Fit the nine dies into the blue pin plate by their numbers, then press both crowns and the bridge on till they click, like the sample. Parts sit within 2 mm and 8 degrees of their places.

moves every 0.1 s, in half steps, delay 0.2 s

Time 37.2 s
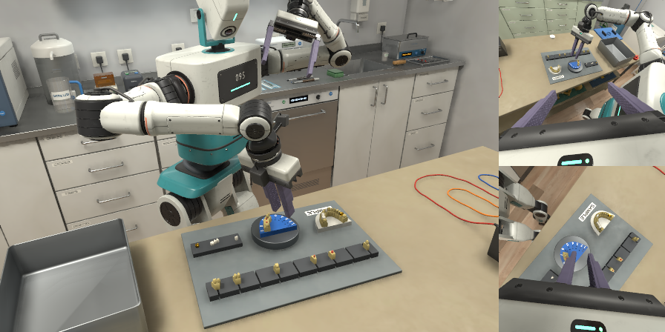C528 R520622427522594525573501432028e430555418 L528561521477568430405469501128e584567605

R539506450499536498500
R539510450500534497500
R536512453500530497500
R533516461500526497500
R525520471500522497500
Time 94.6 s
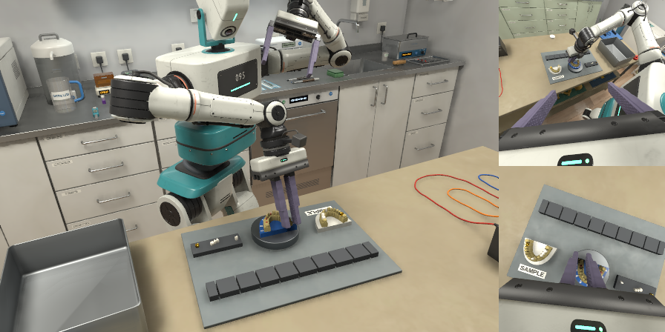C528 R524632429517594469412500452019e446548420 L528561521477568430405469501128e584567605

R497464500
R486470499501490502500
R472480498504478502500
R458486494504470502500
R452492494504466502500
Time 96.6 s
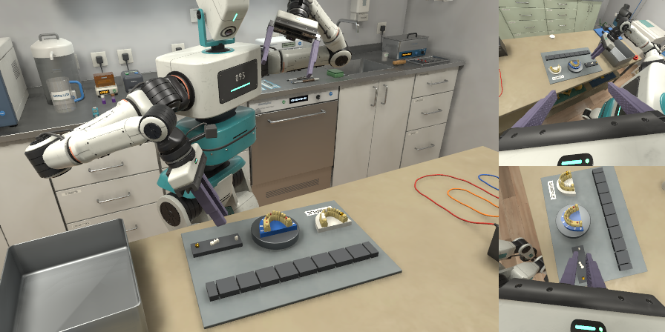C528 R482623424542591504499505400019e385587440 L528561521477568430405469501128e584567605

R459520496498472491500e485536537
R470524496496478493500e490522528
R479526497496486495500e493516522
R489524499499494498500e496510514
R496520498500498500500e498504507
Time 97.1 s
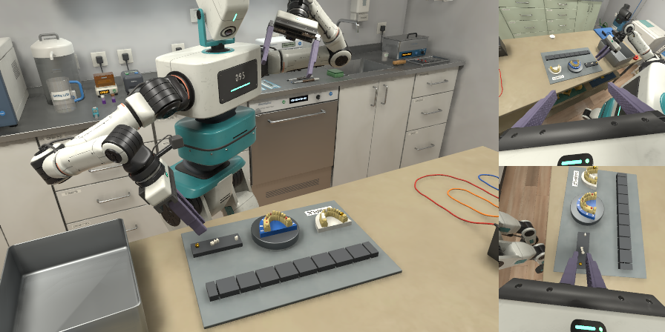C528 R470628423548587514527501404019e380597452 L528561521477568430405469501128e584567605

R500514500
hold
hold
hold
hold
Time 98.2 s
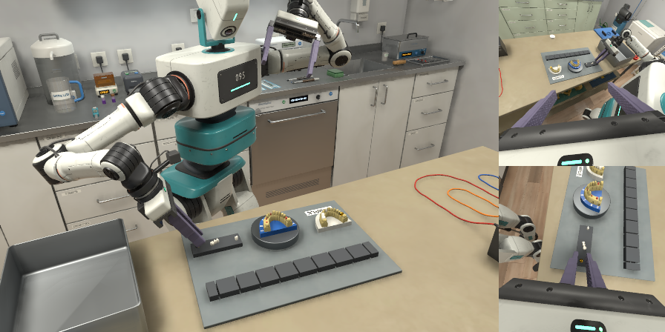C528 R469637422548587515530500405019e378599455 L528561521477568430405469501128e584567605

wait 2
R500500500500500500495
hold
R500500500500500500495
R500498500500500500504
hold
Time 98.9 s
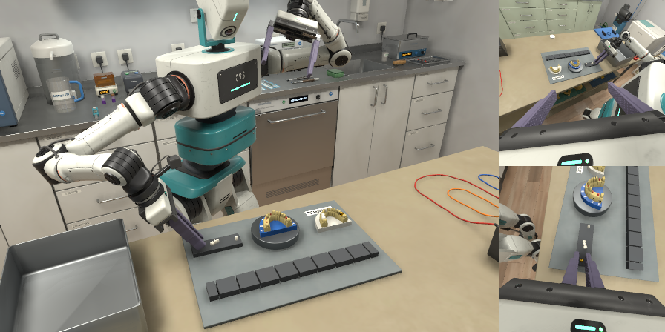C528 R469639422548587515530500405015e378599455 L528561521477568430405469501128e584567605

R500500500500500500504
hold
R500500500500500500504
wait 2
R500494500e504508499
R500484500
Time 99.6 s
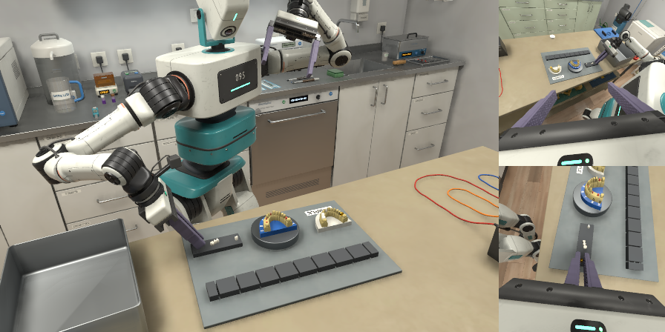C528 R469639422548587515530500405009e378599455 L528561521477568430405469501128e584567605

R500474500
R503466500500502500500
R517462504501510504500
R532460507501522507500
R543468507499530508500e518476463
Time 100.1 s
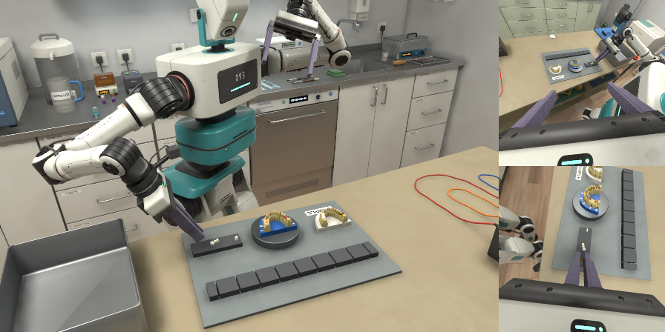C528 R469632422548587514528500404009e379599454 L528561521477568430405469501128e584567605

R549478508501534507500
R552484508501536507500
R552488511500538506500
R552490511498538504500
R550492509500538503500
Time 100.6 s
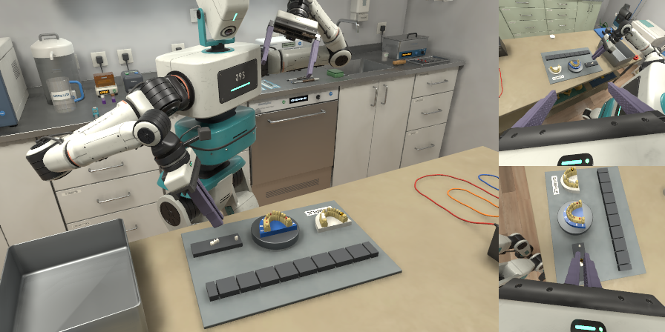C528 R482625425542591500498501400009e384589443 L528561521477568430405469501128e584567605

R552494508500538503500
R553494509498538501500
R552494511499538498500
R550496509497538497500
R550496509497536497500
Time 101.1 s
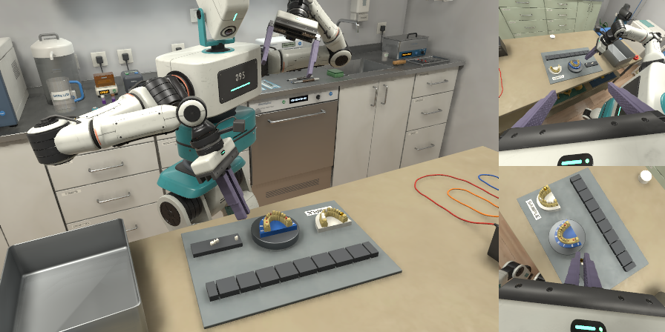C528 R497623427536592484462499408009e397573429 L528561521477568430405469501128e584567605

R552496511496536495500e586432474
R553498509496538495500e594432480
R552498508495538494500e597442487
R549500508496536493500e594454495
R546502508496534493500
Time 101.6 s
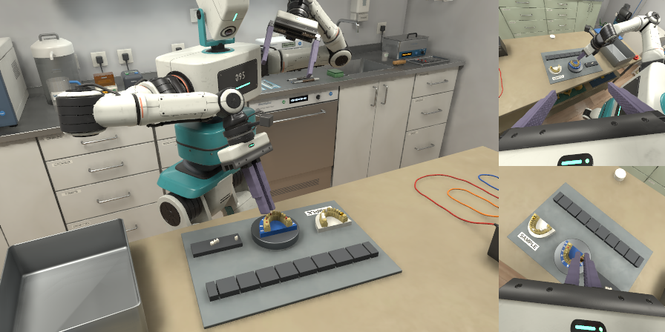C528 R511622430530590468432497427009e420554420 L528561521477568430405469501128e584567605

R538502507496528493500
R529504506496520493500
R515512503498510494500
R504520499
R500518500500500500500
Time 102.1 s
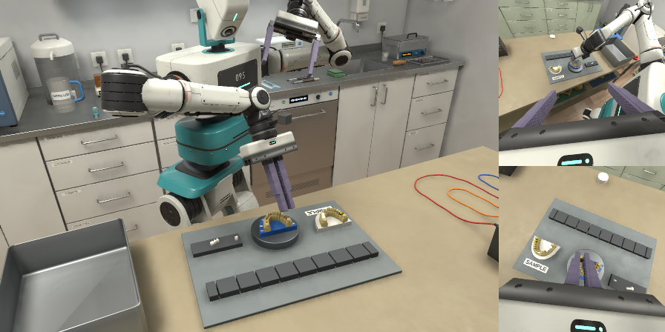C528 R522623432527587458415500447009e442545420 L528561521477568430405469501128e584567605

R500510500
hold
hold
hold
hold
hold
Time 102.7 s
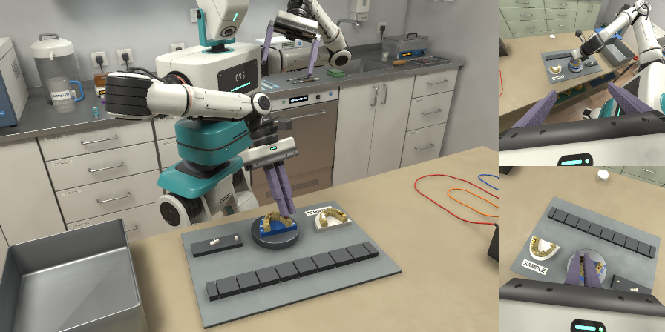C528 R522627432526586457415500447009e444547420 L528561521477568430405469501128e584567605

hold
R498502501
R498506501
R500510500
R500512500
R500512500
R500508500
hold
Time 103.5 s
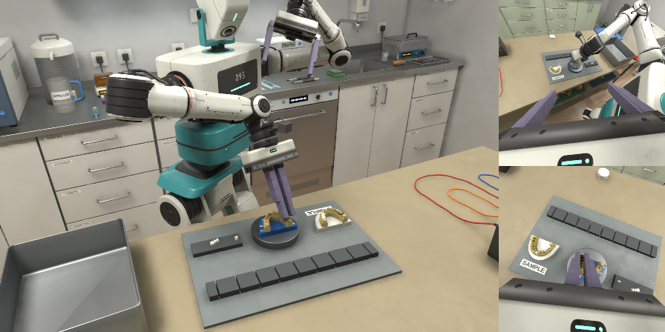C528 R522628432526587457415500447009e445548420 L528561521477568430405469501128e584567605

hold
R500502500501500502515
R500500500501500502506
hold
hold
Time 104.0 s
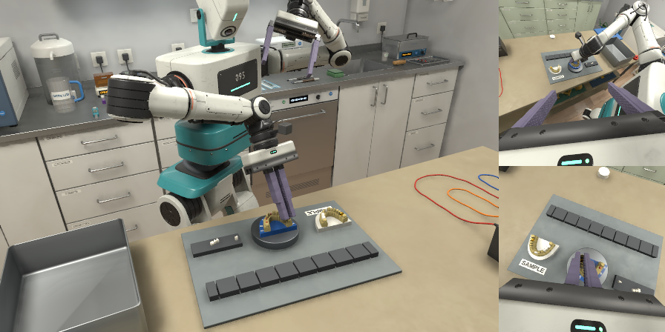C528 R522629432526587457415500447009e445548420 L528561521477568430405469501128e584567605

hold
hold
R500488500
R498476501
R498466501e492480507
R500464500500498500505
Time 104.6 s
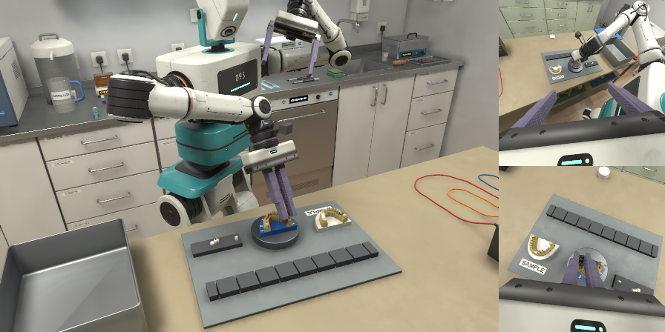C528 R522628432526587458415500447015e445548420 L528561521477568430405469501128e584567605

R493476498501490502500
R482490497504480505500
R475498495505472506500
R470500496505466506500
R469500495504464505500
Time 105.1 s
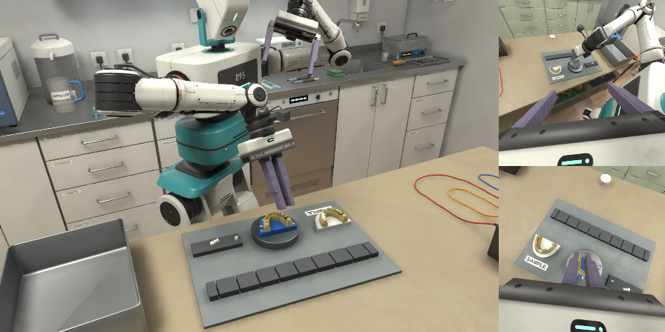C528 R520621432528588461420499441016e438546420 L528561521477568430405469501128e584567605

R469502495503464503500
R470504496504464502500
R472502495504464502500
R469502495503464500500
R469504495502462499500
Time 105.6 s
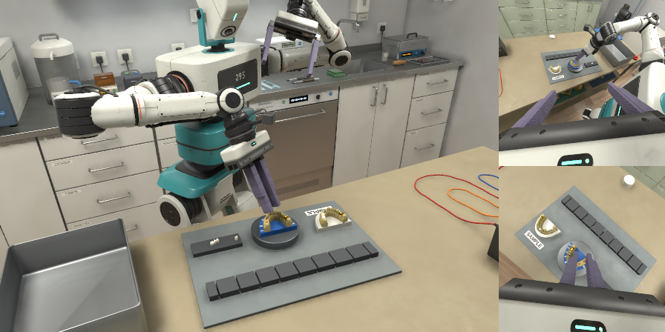C528 R511621430536590476444500417020e417556421 L528561521477568430405469501128e584567605

R469506495502462499500
R469506495500464497500
R469508495499464496500
R469508495499464496500
R470510496500464494500e461550531
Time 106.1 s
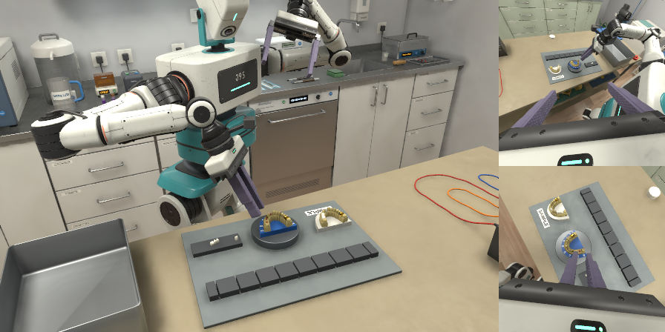C528 R503622429543590492477502403020e399570427 L528561521477568430405469501128e584567605

R470514496499464493500e467548532
R472516495498466491500
R475518495496470493500
R482522497498478494500
R487528498499486496500
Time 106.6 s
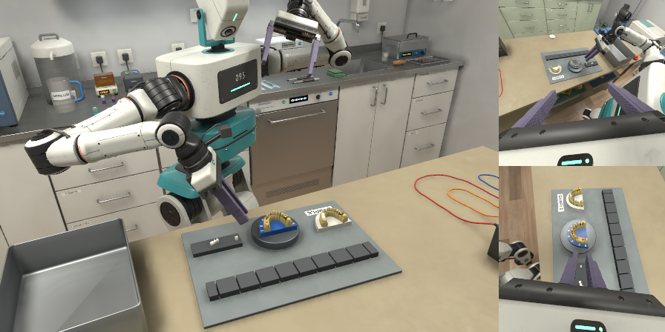C528 R495626428550587507511502401020e389583436 L528561521477568430405469501128e584567605

R492526499499492498500
R497520500
R500510500
R500504500
hold
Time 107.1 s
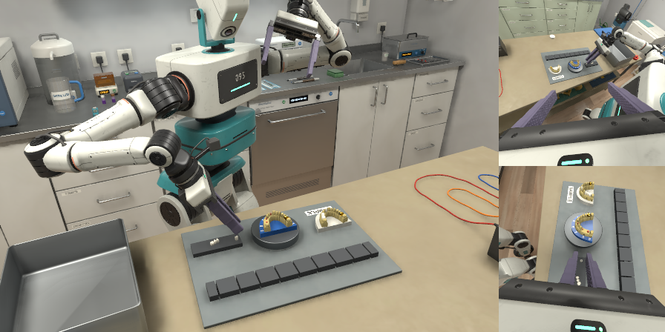C528 R491632428552585512523500403020e385586440 L528561521477568430405469501128e584567605

hold
hold
R500512500500486500500e508484491
R500522500502474499496e508470485
R502524499502480499500
R500522500
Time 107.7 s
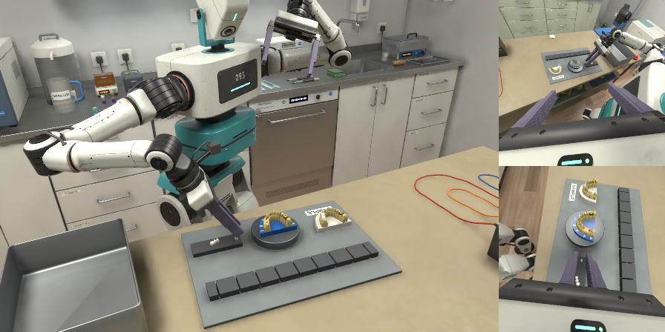C528 R491634428550585516530500405020e386584439 L528561521477568430405469501128e584567605

R500514500
R500508500e502492499
R500504500500500500497e499486498
Re502494499
hold
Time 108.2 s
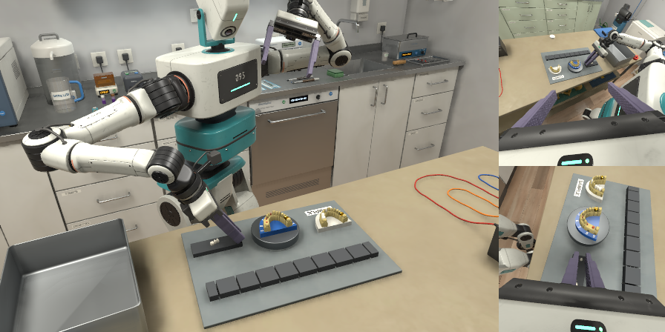C528 R491639427550585519536500407013e387581438 L528561521477568430405469501128e584567605

R500500500500500500497
R500500500
R500500500500500500497
hold
R500500500500500500497
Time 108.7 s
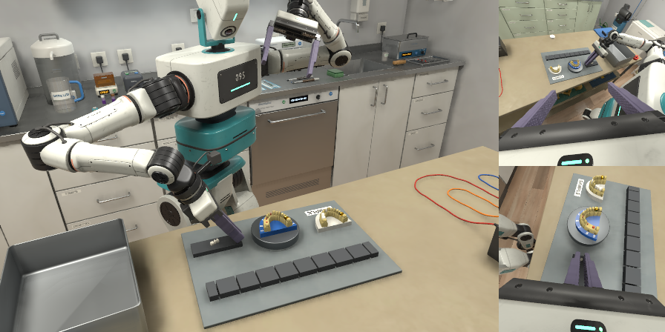C528 R491639428550585519536500407006e387580438 L528561521477568430405469501128e584567605

hold
hold
hold
R500492500
R500482500
R500474500
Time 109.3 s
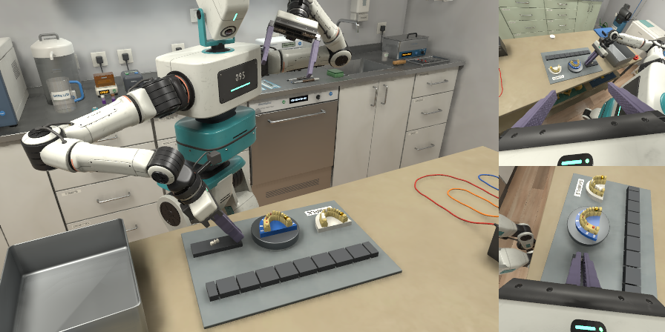C528 R491639427550585519536500407006e387580438 L528561521477568430405469501128e584567605

R501466502
R512456508500498500500
R526452515498494501500
R544458523500490503500
R560468530501486502500
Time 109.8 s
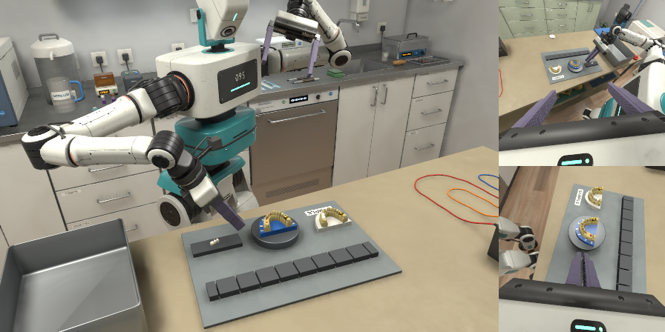C528 R493629429549585519537500407006e387579437 L528561521477568430405469501128e584567605

R564480534502484499500
R561490534500486497500
R550498528499488498500
R538504520500492500500
R520514511502496499500
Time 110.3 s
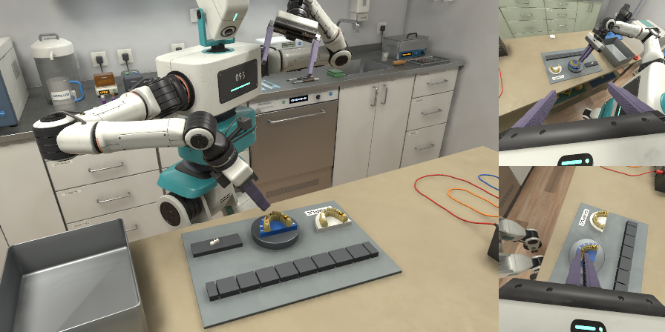C528 R509623437546585526549500413006e402569426 L528561521477568430405469501128e584567605

R505520503
R499516498
R499510498
hold
hold
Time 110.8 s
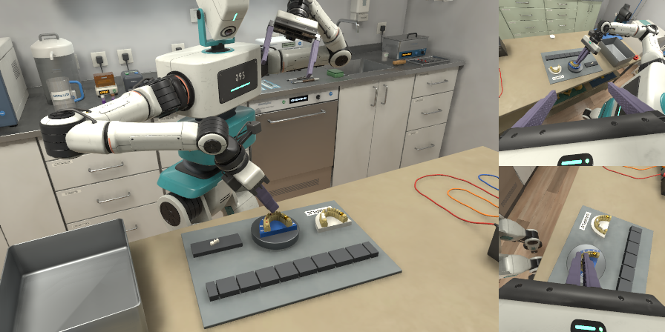C528 R513626439545585527551500414006e407567423 L528561521477568430405469501128e584567605

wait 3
R500502500
R500504500
R498506501
R500508500
R500510500
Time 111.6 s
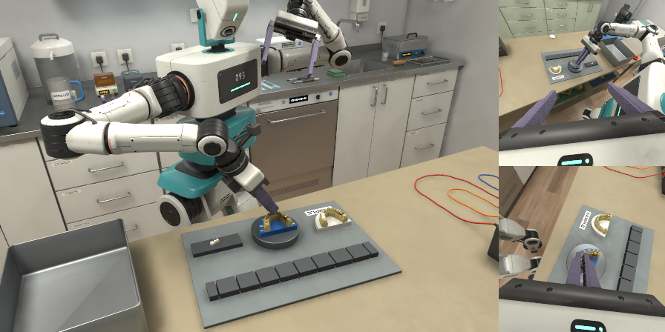C528 R513627439545585527551500414006e407567423 L528561521477568430405469501128e584567605

R500512500
R500510500
hold
hold
R500502500500500500506
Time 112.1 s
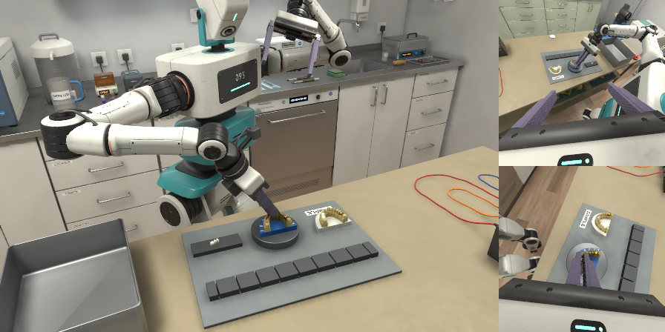C528 R513629439546585527551500414006e407567423 L528561521477568430405469501128e584567605

R500500500
hold
hold
hold
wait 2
R500488500
